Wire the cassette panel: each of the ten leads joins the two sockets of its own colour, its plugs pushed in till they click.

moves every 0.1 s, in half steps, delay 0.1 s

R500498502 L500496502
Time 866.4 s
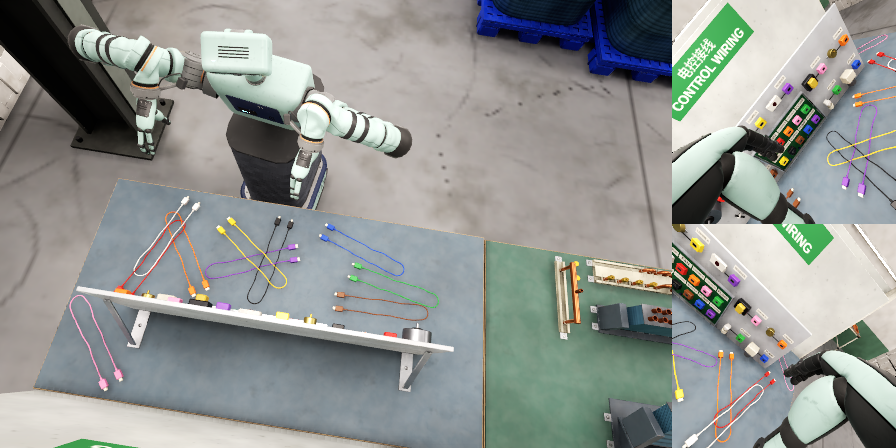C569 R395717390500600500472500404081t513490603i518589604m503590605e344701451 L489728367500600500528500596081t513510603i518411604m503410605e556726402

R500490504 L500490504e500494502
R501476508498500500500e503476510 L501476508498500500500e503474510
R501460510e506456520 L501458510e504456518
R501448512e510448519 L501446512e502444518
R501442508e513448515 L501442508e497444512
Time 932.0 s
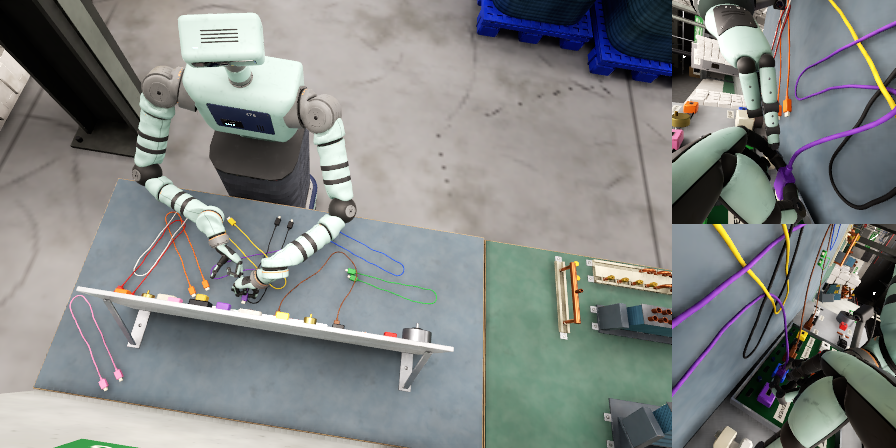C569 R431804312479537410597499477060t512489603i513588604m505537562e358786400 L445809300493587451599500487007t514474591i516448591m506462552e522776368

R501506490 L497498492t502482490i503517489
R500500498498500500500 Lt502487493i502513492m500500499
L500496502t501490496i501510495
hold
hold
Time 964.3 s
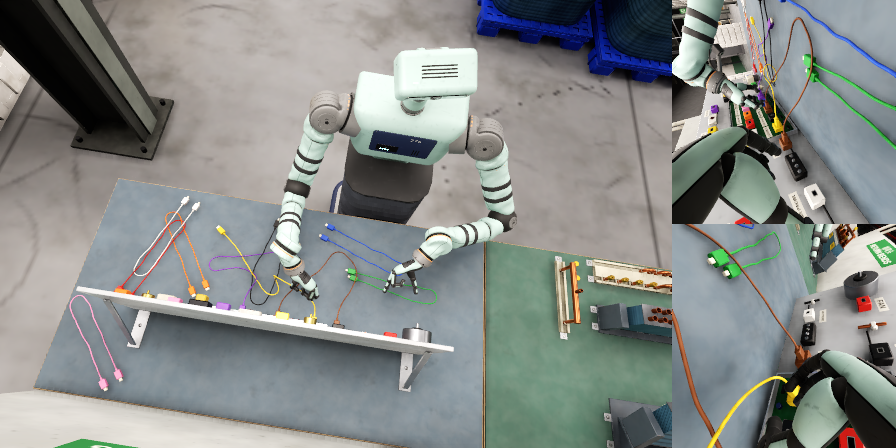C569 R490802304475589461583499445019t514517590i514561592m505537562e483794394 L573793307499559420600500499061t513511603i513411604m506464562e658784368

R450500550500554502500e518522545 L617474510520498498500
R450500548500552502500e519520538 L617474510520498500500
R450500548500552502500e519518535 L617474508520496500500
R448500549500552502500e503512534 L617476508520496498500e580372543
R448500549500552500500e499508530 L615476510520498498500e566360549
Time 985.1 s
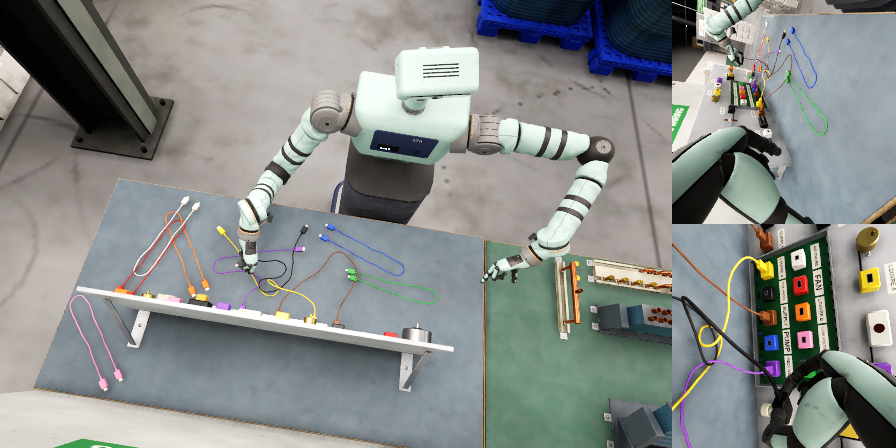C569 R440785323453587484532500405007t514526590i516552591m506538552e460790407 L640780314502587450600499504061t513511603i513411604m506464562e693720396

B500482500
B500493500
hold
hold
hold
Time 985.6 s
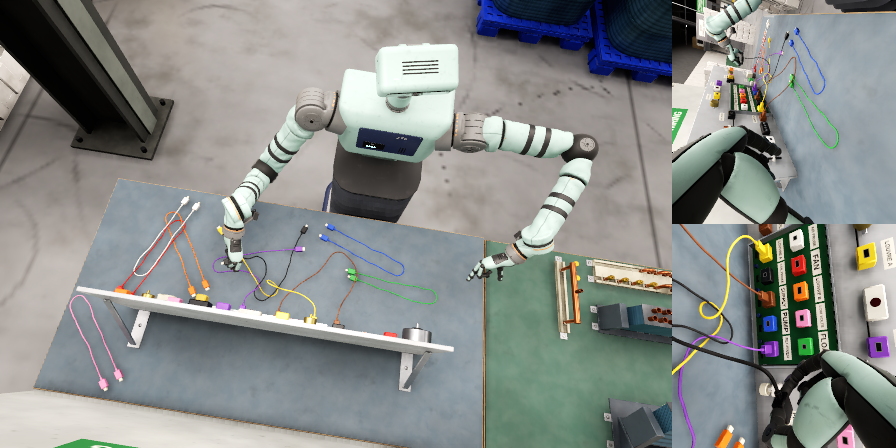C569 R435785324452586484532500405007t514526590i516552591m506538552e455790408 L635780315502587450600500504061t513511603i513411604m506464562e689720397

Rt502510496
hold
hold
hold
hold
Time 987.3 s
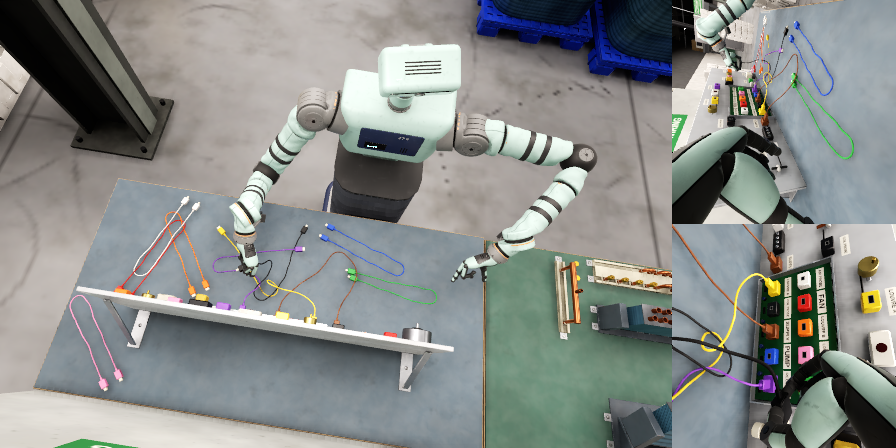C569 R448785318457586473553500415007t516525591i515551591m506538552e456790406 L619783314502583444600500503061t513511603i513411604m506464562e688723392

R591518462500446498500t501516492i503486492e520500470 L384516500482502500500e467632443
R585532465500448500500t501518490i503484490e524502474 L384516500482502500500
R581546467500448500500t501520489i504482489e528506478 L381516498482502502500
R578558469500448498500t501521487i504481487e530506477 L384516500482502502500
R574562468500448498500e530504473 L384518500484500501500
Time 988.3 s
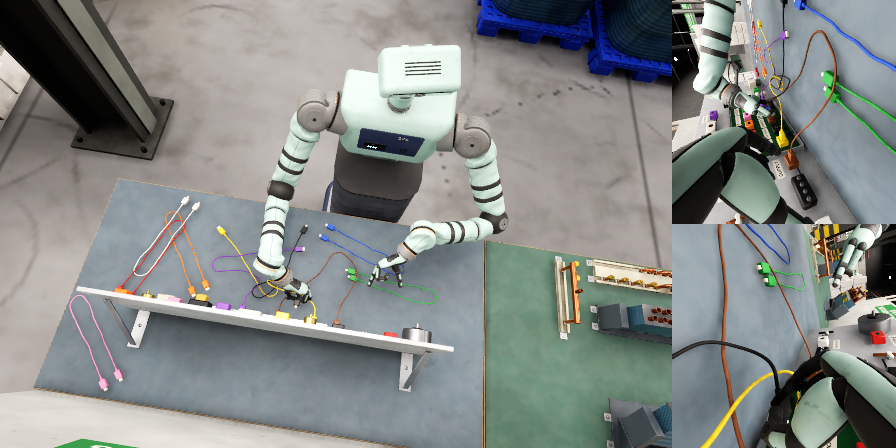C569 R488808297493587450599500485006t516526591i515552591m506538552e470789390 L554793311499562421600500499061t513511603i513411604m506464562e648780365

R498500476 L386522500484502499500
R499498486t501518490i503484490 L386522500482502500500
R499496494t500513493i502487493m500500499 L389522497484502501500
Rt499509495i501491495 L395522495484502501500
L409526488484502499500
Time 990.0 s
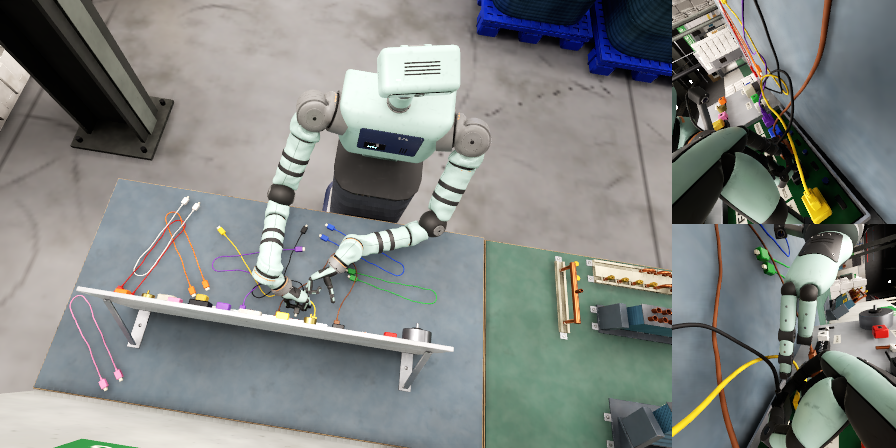C569 R488809292493586450599500486007t515525590i515552591m506538551e471786384 L504805300495534406600500495061t513511603i513411604m506464562e599786363

R504494502 L504498498
hold
hold
hold
R502496496498498500500
R499496490494498501500
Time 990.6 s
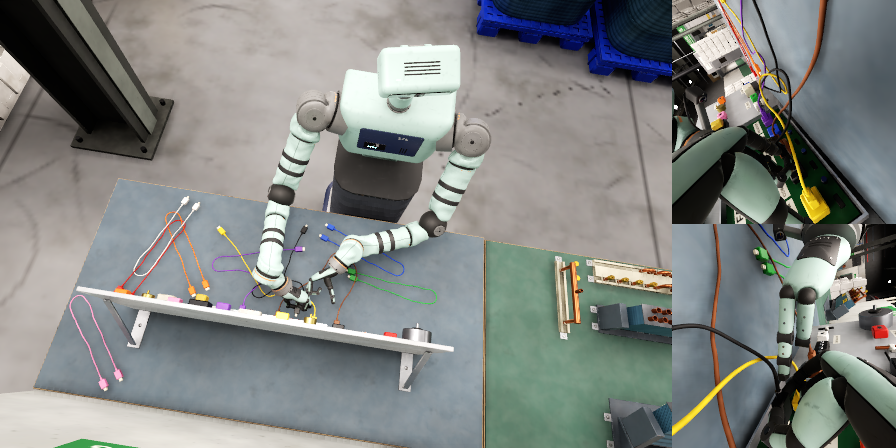C569 R488809291493586450599500486007t515525590i515552591m506538551e471786384 L504806300495534406600500495061t513511603i513411604m506464562e599786362

R499496486492500501500
R501496486494500503500
R501496490
R501496492
R499496492
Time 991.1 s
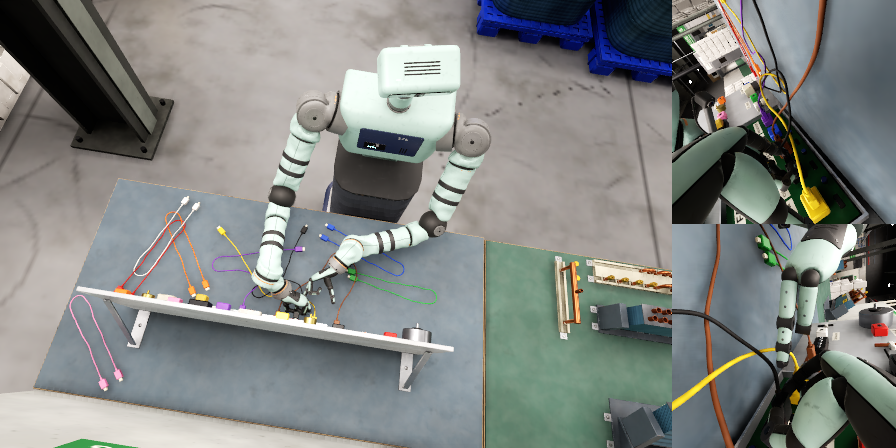C569 R488809288493584446599500487007t515525590i515552591m506538551e472785382 L504806299495534406600500495061t513511603i513411604m506464562e599786362

R499496492
Rt499511495i502489494m500500501 L502496502
Rt500513494i503487493
Rt500515493i503485491
Rt500517491i502484489
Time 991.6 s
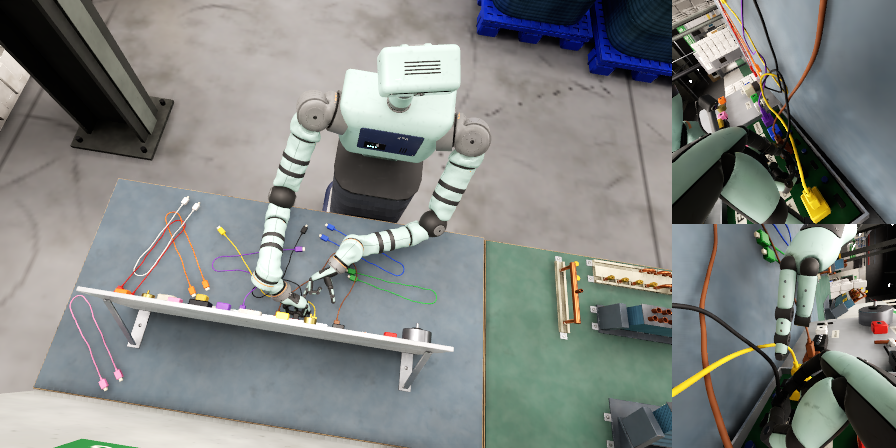C569 R487809286493584446599500487007t515525590i516552591m506538552e472784381 L504805300495534406600500495061t513511603i513411604m506464562e599786362

Rt501519490i500483488
Rt502521488i502481486
hold
hold
hold
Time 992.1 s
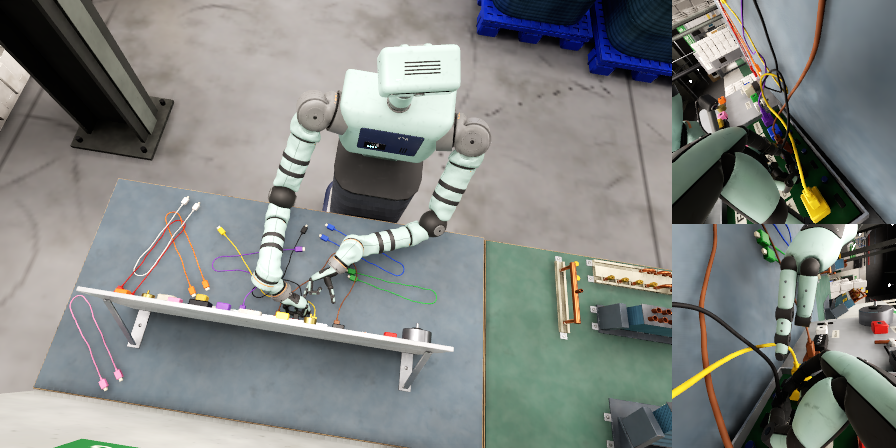C569 R487809286493584446599500487007t515525591i515551591m506538552e472784381 L504805300495534406600500495061t513511603i513411604m506464562e599786362

L499500490
L494502478
L492504475
R502498500498500498500 L492504475
R502498500496502494500 L494504478
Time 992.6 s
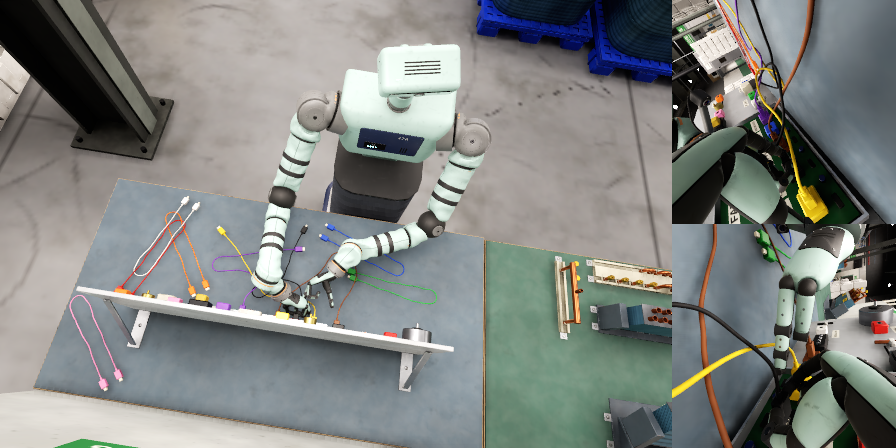C569 R487809286493584446599500487007t515525591i515551591m506538552e472784381 L503806296495534406600500495061t513511603i513411604m506464562e596784361

R502496498495506492500 L495500486
L497498490
R502498496 L501498488
L501498486
R501498494 L503496484
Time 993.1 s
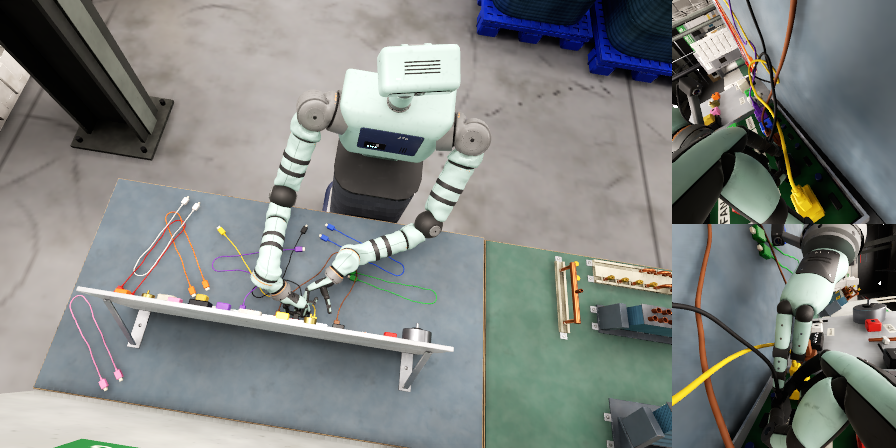C569 R488809286495583444599496485007t515525591i515551591m506538552e473785382 L501807292495534406600500494060t513511603i513412604m506464562e594781360

L505496484i500498499
R501498494 L506498481
L506498477
R499498494 L504498478
L504500478i497500500
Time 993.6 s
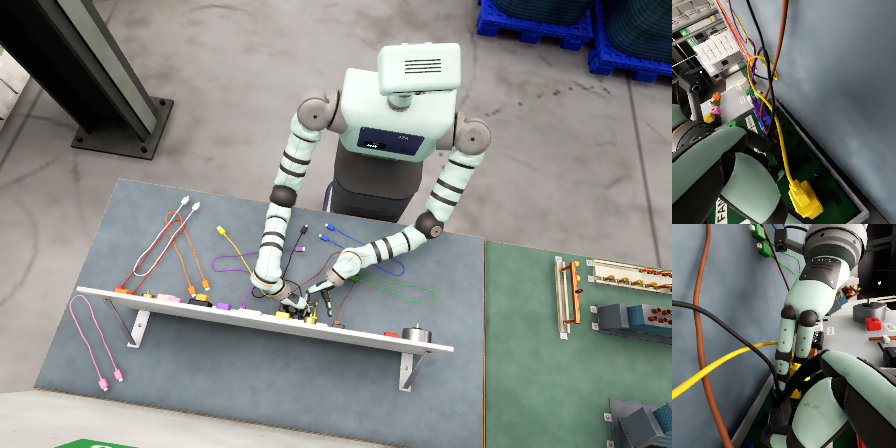C569 R488809286495583444599496485007t515525591i515551591m506538552e473784381 L502807290493534406600500492061t513511603i515410604m506464562e594780358

hold
R502496500 Li496502500
L503496488i496504501
Rt502517491i503485491 L503496492i496505501
R502496502t501506497i501494497 L507492507i495506502
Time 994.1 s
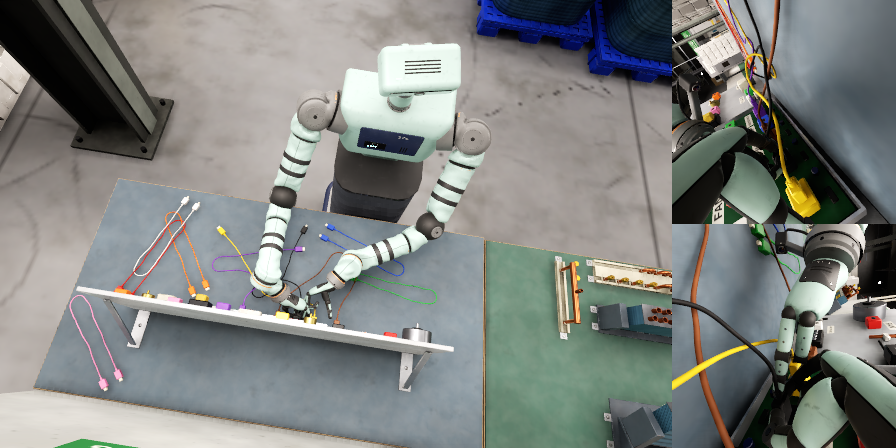C569 R487809285495583444599496485007t514525591i515551591m506538552e473784381 L502807288492535406600500491063t513511603i515407602m506464562e594779357

Rt500499500i500501500 L515488529i495507502
Rt500498500 L522482548
R502496504t499498500i499502500 L531476560500496500500i501500500e541528515
R503494510t499497500i499503500 L549472558504496500500i503498500
R503492516t499495500i499505500m500500502 L562474547506498499500
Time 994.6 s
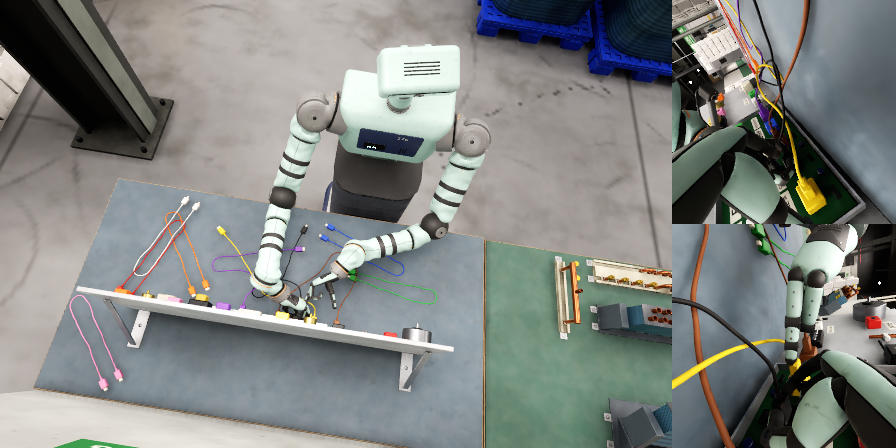C569 R487809285495583444599496485010t514523591i515553591m506538552e472785382 L508804299495535407600500495060t513511603i510413604m506464562e604786361

R505492512t500497500m500499505e469492511 L543482528504500500500
Re437472509
R498498502500500498500t501501499m500500505e426458504 L502498502
R498500502i500501500m500500505e430450500
Rt500501500e437442495
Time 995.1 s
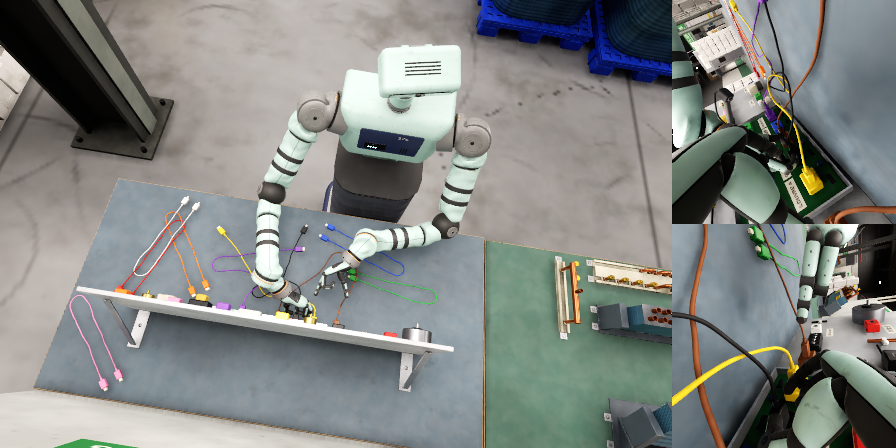C569 R488808287495583444599496484015t514520590i514558591m506537558e457778384 L515801304496538407600500495061t513511603i513411604m506464562e610787362

Rm500499503e445436491
Re453434488
Rm500500501e463432485
R500496502e472432482
Re480436480
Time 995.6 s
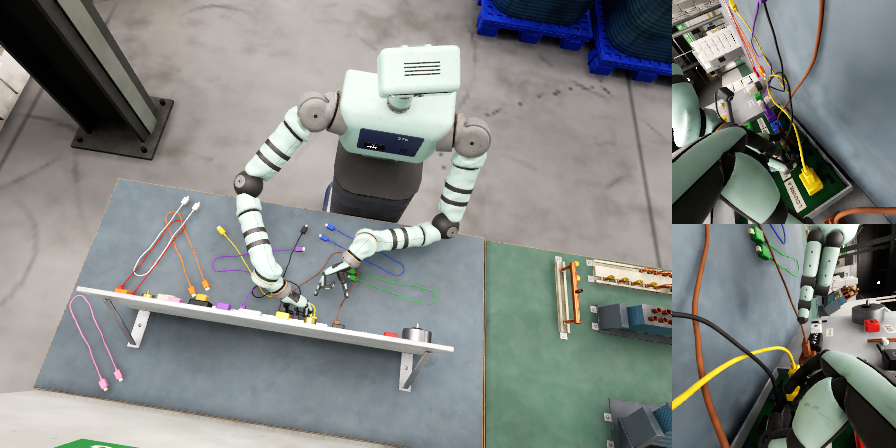C569 R488808287495583444599495484014t514520591i514558591m506536562e446763382 L515801304496538407600500495061t513511603i513411604m506464562e610787362

Re488440479
R503494506t500497500i500503500e492444481 L510494503502500500500
R504486522500502500500e486452497 L551486506508498501500
R503478538500504502500t500497500 L595478510514498501500
R502472544502512502500 L617472512518498498500
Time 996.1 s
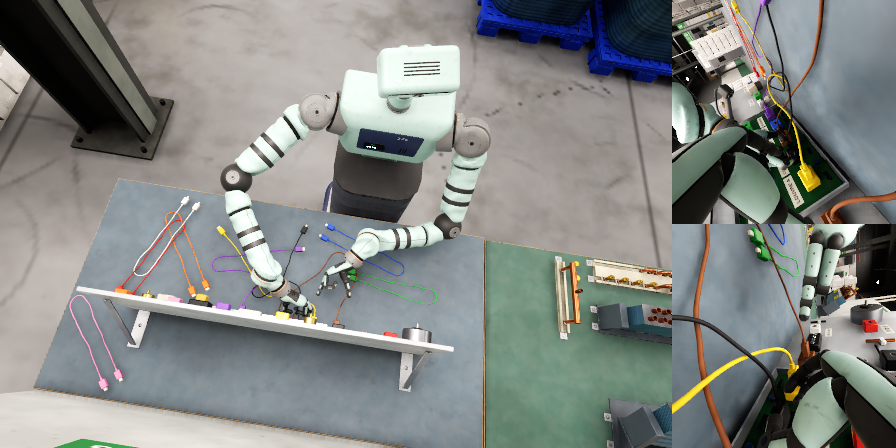C569 R488807288495583444598495483017t514519591i514560591m506537562e441746378 L519801304496540409600500496061t513511603i513411604m506464562e614787362

R498476544502524502500 L619474512518498498500
R493486539502528500500e485444509 L601478507514498499500
R495494535502528498500e484494521 L585482505512498499500
R493498531502530500500 L577482503514498499500
R487496531500540500500 L589480506516496501500
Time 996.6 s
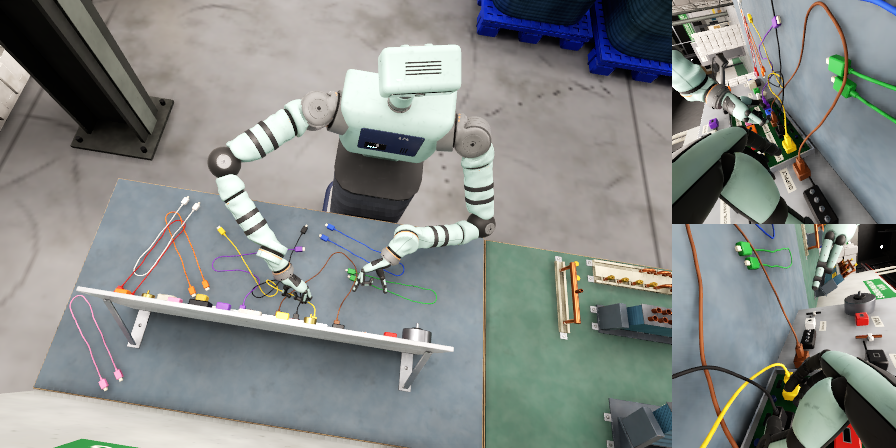C569 R486803299483583447593496464019t514517591i514561591m506537562e435734384 L548795307497553415600500497061t513511603i513411604m506464562e641782363

R481498536500548500500 L609476509516496501500
R479496538500554500500 L621474510518498498500
R481496540500554500500 L623474508520498498500
R481498540500554500500 L621474508520498500500
R479500538500554500500 L619474508520498500500
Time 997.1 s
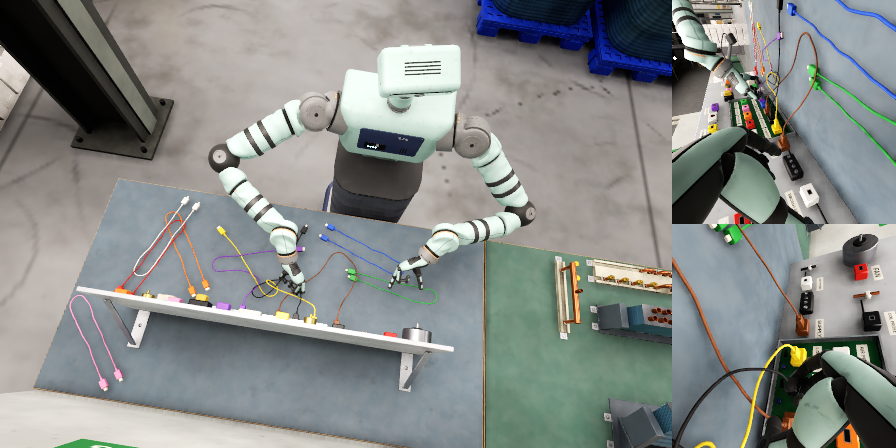C569 R480803309462584460568497427019t514517591i514561591m506537562e431747394 L577790310499566425600500499061t513511603i513411604m506464562e667764368

R479500538502554500500 L619476506520496498500
R479500540502552500500 L619476508520498498500
R477500540502552500500 L619474510520498500500
R477500540502554500500e514528495 L621474508518496500500
R477500540502554500500e515528493 L615474504518496498500
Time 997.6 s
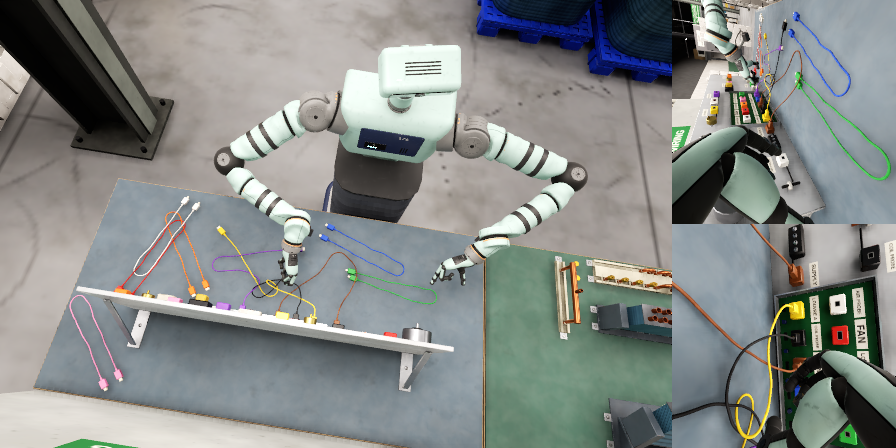C569 R473803320449584484524497403019t514517591i514561591m506537562e433756396 L609785313500579439600500501061t513511603i513411604m506464562e685728383

R477500538502552500500 L603476503516496499500
R477502538502552500500 L577480503510498501500
R477502540502554500500e520532496 L548486502506500501500
R475502540502554498500e520528496 L524490504504500500500
R475502540502554498500e522538502 L508494503
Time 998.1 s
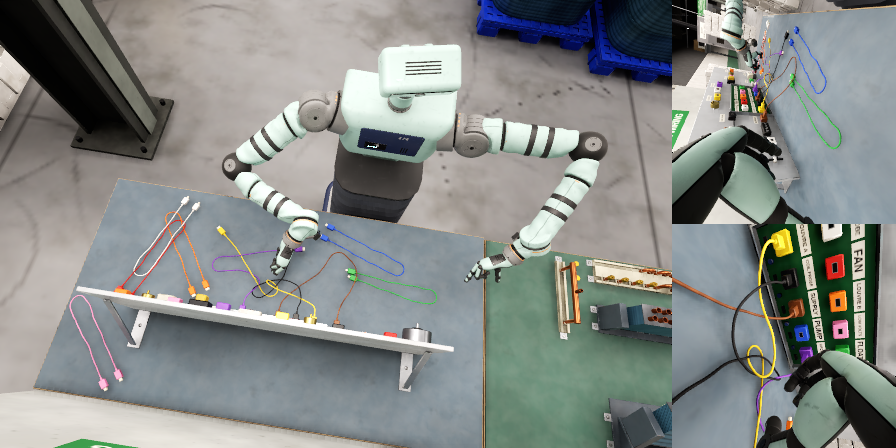C569 R467804331448585511474497404019t514517591i514561591m506537562e437764396 L633780314501586449600500503061t513511603i513411604m506464562e685710393

R477502540504552498500e518528498
R479502538502550500500e487448467
R475502538502552500500e469390446
R469498541502556498500e476394456
R474498542502556498500e489406463
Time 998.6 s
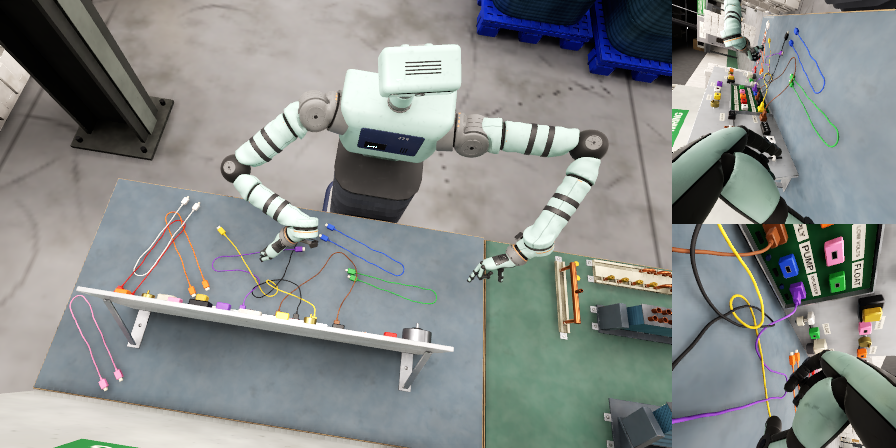C569 R460804342461586534431497427019t514517591i514561591m506537562e436757391 L634780314502586450600500503061t513511603i513411604m506464562e685709393

R481498542504556498500e500394454
R497498540504556496500e521370436
R509498539502556496500e544362426
R519494537500556498500e566372426
R523494536500556498500e573396438
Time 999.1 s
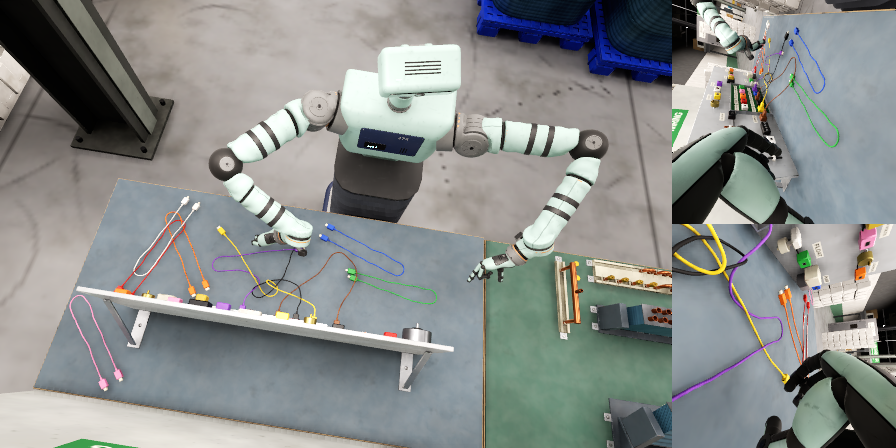C569 R459805353484586548405499470019t514517591i514561591m506537562e439726377 L634780314502586450600500503061t513511603i513411604m506464562e685709393

R525494534500556498500e570418452
R527496534500556498500e563440462
R525496532498552498500e552454473
R522496528498546500500e540468480
R518496521500536500500e525480488
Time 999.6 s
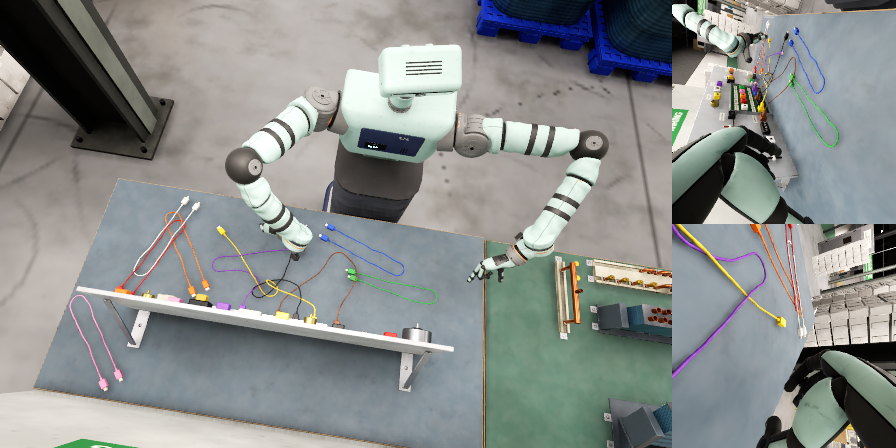C569 R467805363509587549402499520019t514517591i514561591m506537562e456705366 L634780314501586450600500503061t513511603i513411604m506464562e685709393

R513498513500524498500e516490495
R507498507500514498500e508494497
hold
hold
hold
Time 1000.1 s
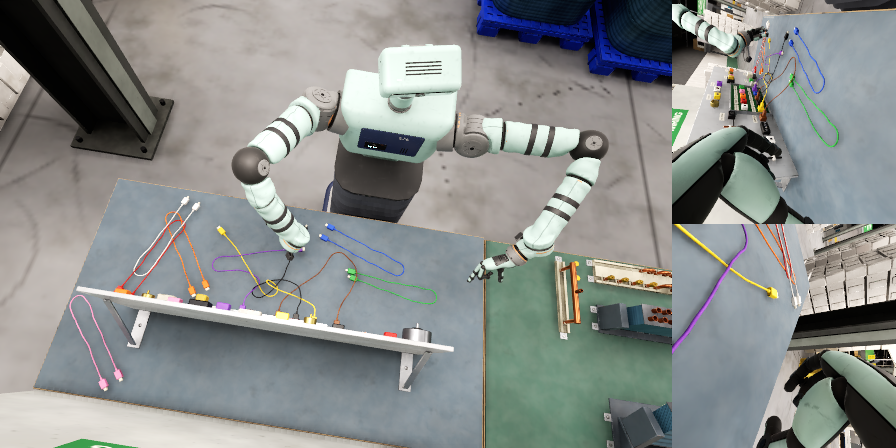C569 R470805366519587546408500539019t514517591i514561591m506537562e460702364 L634780314501586450600500503061t513511603i513411604m506464562e685709393

hold
R498498502
R496500502 L499496506
hold
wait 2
B500503500
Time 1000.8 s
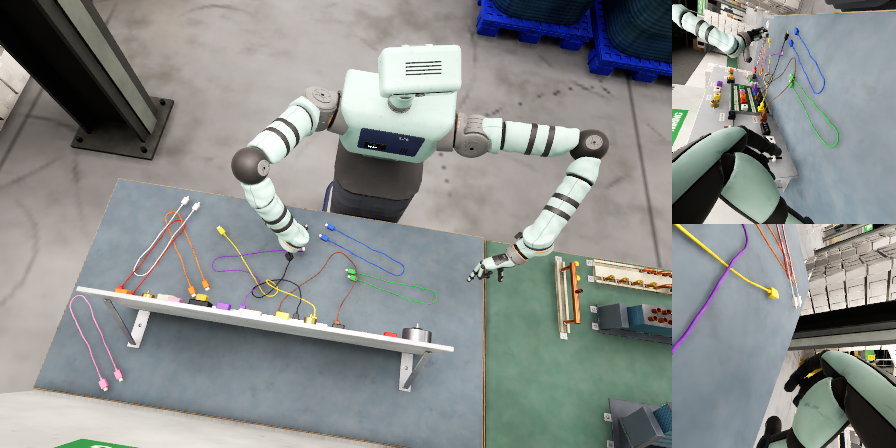C569 R470805366519587546408500539019t514517591i514561591m506537562e460702364 L634780314502586450600500503061t513511603i513411604m506464562e685708393

B499514500
B498528500
B497539500
B497541500
B497533500
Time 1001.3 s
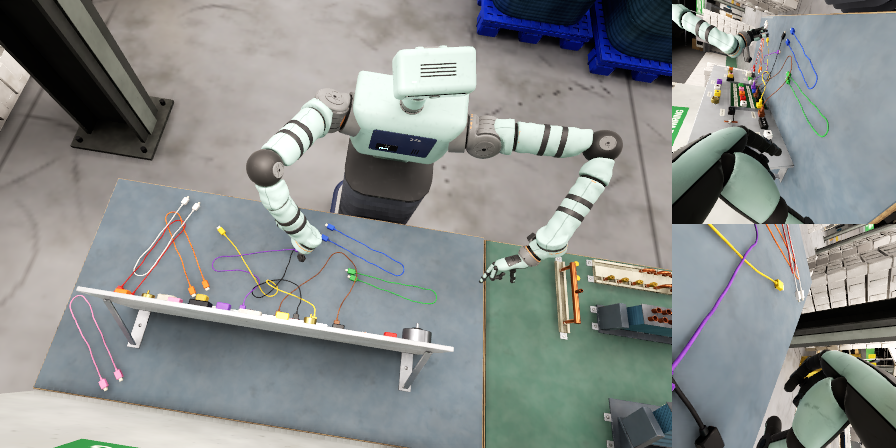C569 R483805365519587546408500539019t514517591i514561591m506537562e471702363 L647780313502586450600500503061t513511603i513411604m506464562e696708393

B498517500
R482504506
hold
hold
hold
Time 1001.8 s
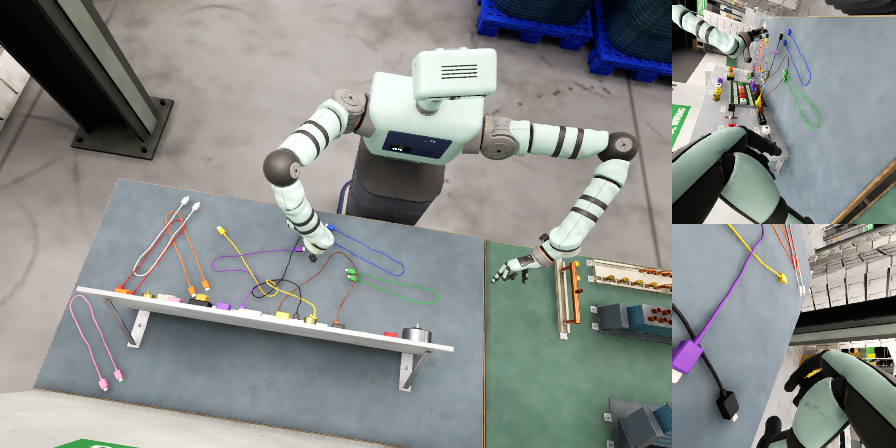C569 R487806365520586546408501539019t514517591i514561591m506537562e479702363 L652779313502586450600499503061t513511603i513411604m506464562e705708392

hold
hold
hold
hold
R494512503500502500500t500501500i500499500
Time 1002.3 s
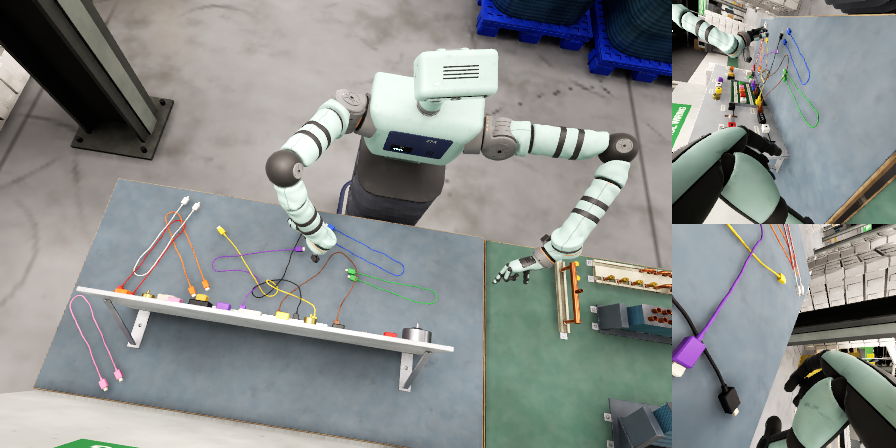C569 R490805365519587546408500539019t514517591i514561591m506537562e479702363 L654780313501586450600500503061t513511603i513411604m506464562e705708392

R496526502500504500500t500503499i500498499
R498542502500506498500t501510497i501491497m500500498
R498556502500508498500t500502500i500498500m499500500
R498556502498506500500t501509498i501492498m500500498
R498550502498504500500t500497501i500501502m500500501
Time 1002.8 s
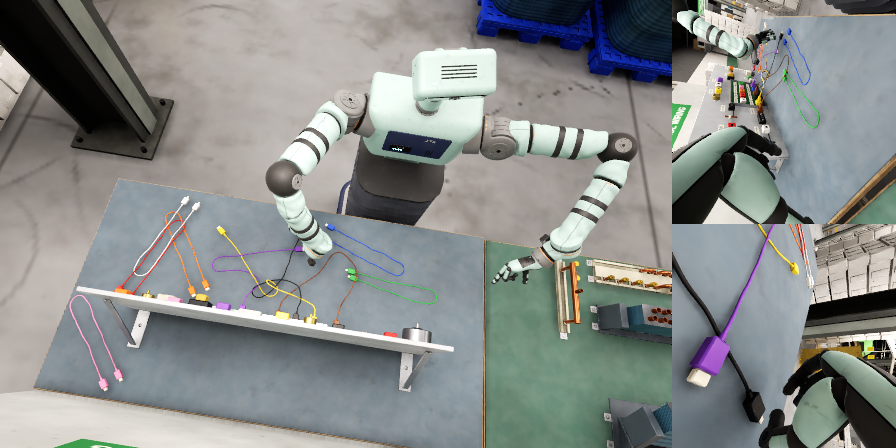C569 R489816365522586546410500544011t514523589i515556590m505537561e479710360 L654780313501586450600500503061t513511603i513411604m506464562e705708392

R498534502t500499500i500498500
R498520502t500496502i499503502
R498516504t503500504i500496501
hold
Rt505499506i501495500
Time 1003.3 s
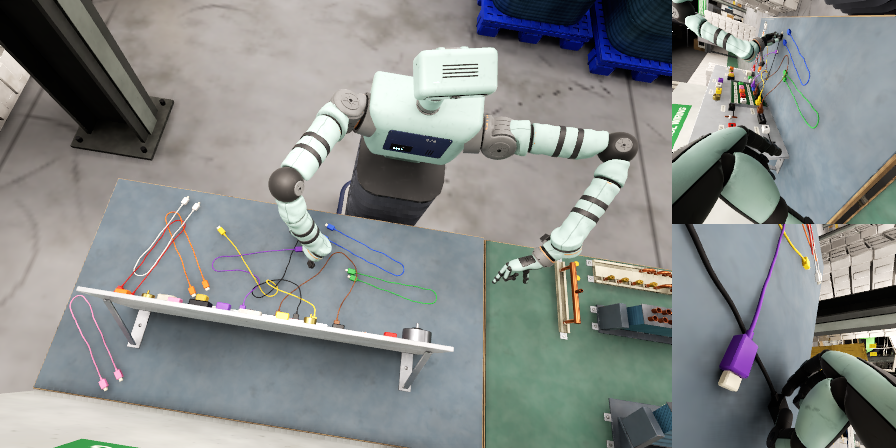C569 R489822365523587544410501545006t510527585i515554592m505537562e480717359 L654780313501586450600500503061t513511603i513411604m506464562e705708392

Rt505500506
Ri500500499
Rt505500505
Rt505500505
R495512508t505500505
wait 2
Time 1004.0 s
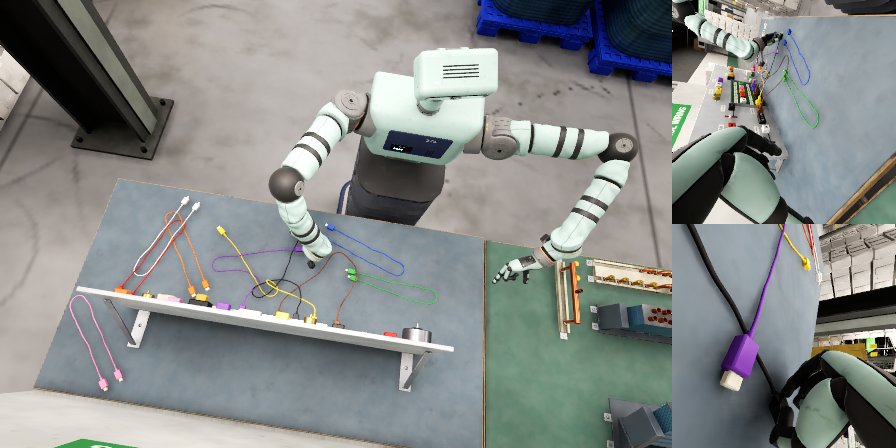C569 R489822365523587544410501544003t509529585i515553592m505537562e480717359 L654780313501586450600500503061t513511603i513411604m506464562e705708392

Rt505499506
hold
Rt506498504i501496498
Rt506505501i502488494m500500498
Rt507512497i504482489m500500497
Rt507514496i504482488
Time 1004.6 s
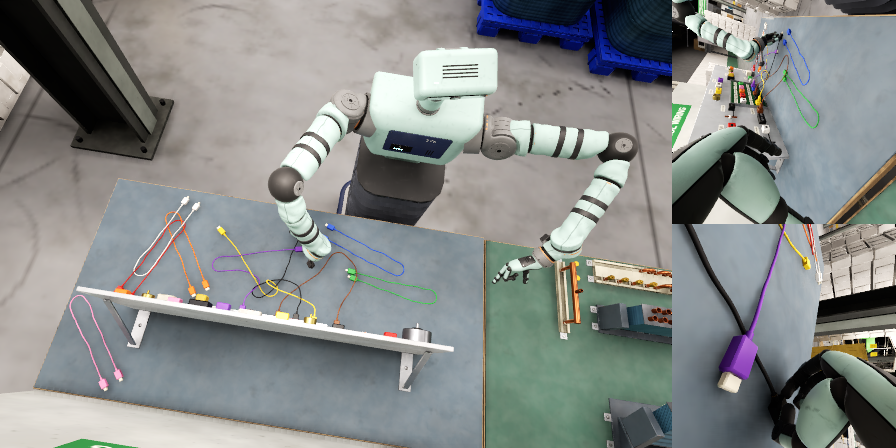C569 R489822365523587544410501544000t510533584i515550590m505537561e480717359 L654780313501586450600500503061t513511603i513411604m506464562e705708392

Rt507512498i504483489m500500497
Rt506510500i503486491
Rm500500498
Ri503485490m500500498
Rt505509500i504484488m500500498
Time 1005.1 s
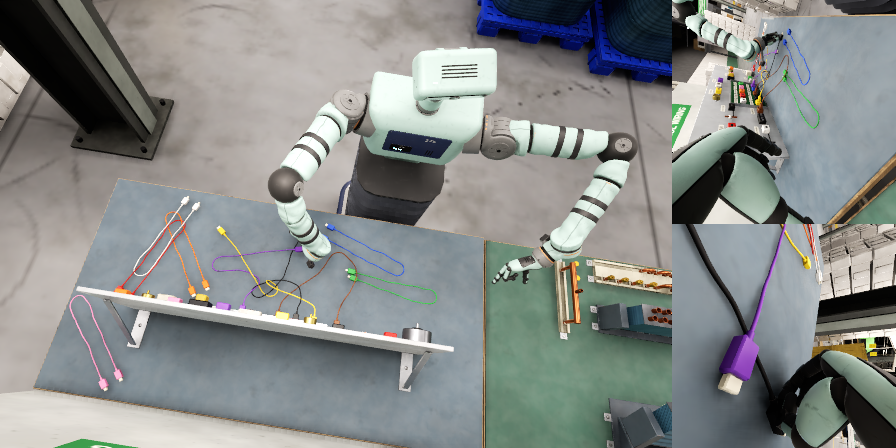C569 R489823365522587544410500545000t512541581i516544590m505538557e480717359 L654780313501586450600500503061t513511603i513411604m506464562e705709392

Rm500500498
Rt505509499i504483487m500500498
R498498500500500500500m500500498
Rt505508500i504483486m500500498
Rt504508499i504483485m500500498
Ri504483485
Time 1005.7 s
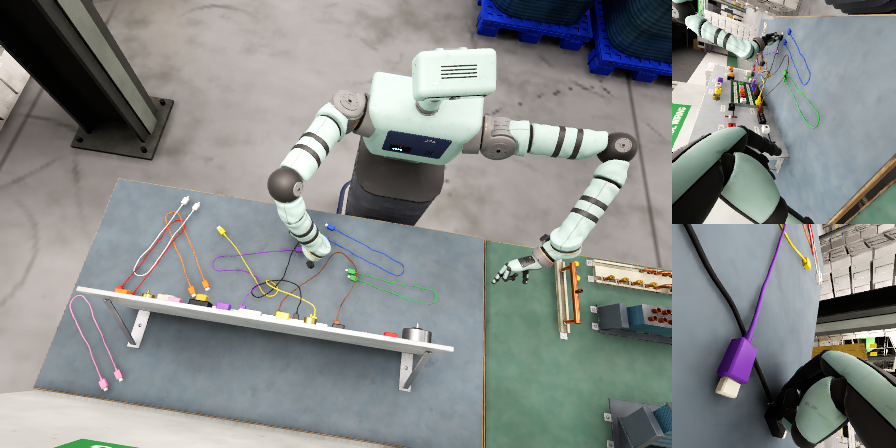C569 R489822365522587544410500545000t513544581i516542591m505538554e480717359 L654780313501586450600500503061t513511603i513411604m506464562e705708392

R498498502t504508499
Ri504482484
Rt504507500
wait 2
Rt503504500i504485487m500500501
Rt501491507i501498495m500499504
Rt499477510i498515500m500500506
Rt499472510i498521500m500499508
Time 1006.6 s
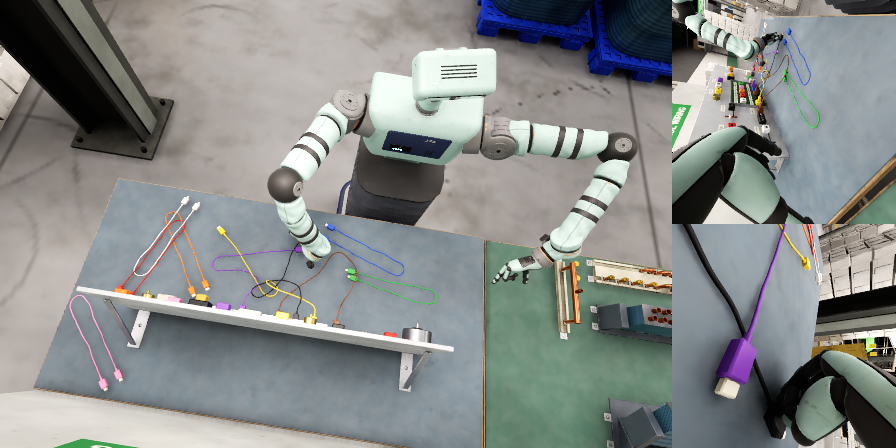C569 R489822365522587544410500545000t514546580i517541591m506537554e480717359 L654780313501586450600500503061t513511603i513411604m506464562e705708392

Rt500469510i497518500
Rt502473506m500500504
Rt504477505
Rt505480503
hold
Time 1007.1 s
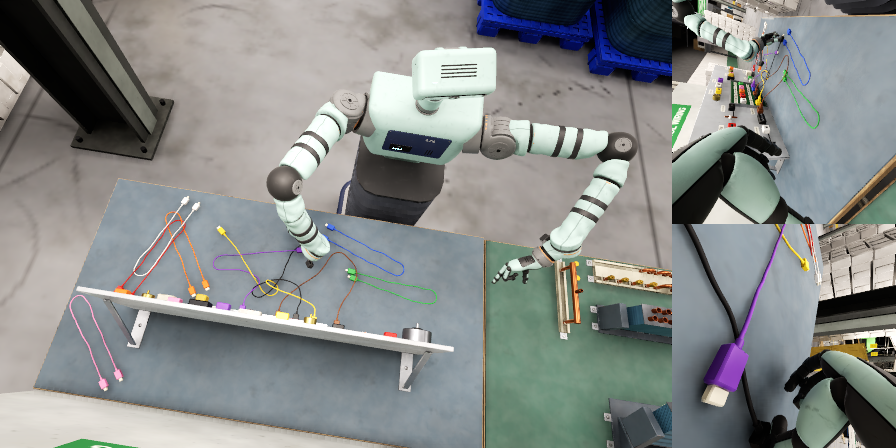C569 R488821365523587544410501545019t510518590i514562591m506537562e479716359 L654780313501586450600500503061t513511603i513411604m506464562e705708392

Rt507491500
Rt508498500
R502498504t507502499
R503490506t506505499
R501476506t504507498
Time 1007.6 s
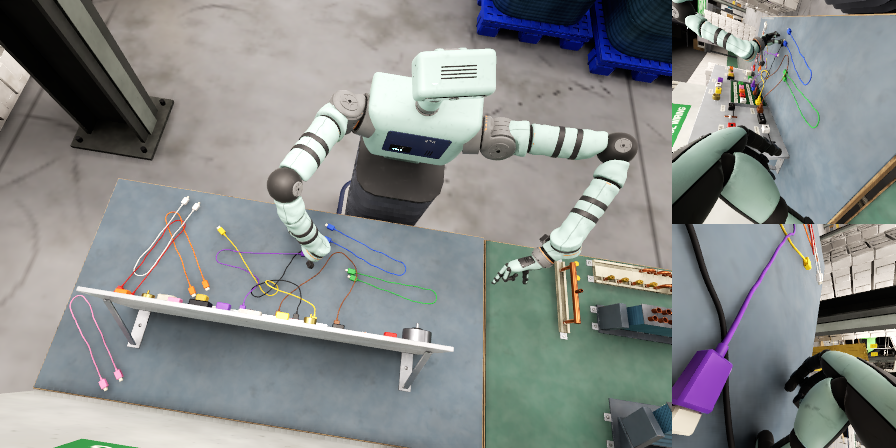C569 R489822365523587544410501545032t516505591i514562591m506537562e480717359 L654780313501586450600500503061t513511603i513411604m506464562e705708392

R498466502t501508498
R498464502t496507499
R500470502t495505500
R500478502t495503501
R498488502
